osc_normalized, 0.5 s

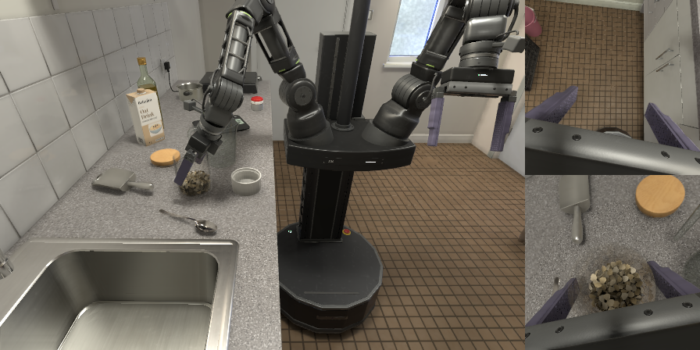R 340 -528 68, -12 -48 -87, -97 24 0, 110. L 518 100 243, 41 -7 -91, -17 -99 0, 110. Camera 1066 -309 506, -85 -1 -53, -1 100 0

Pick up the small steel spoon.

[0.017, 0.080, 0.206, 0.000, 0.000, 0.000, -0.99, 0.000, 0.000, 0.000, 0.000, 0.000, 0.000, -1.00]
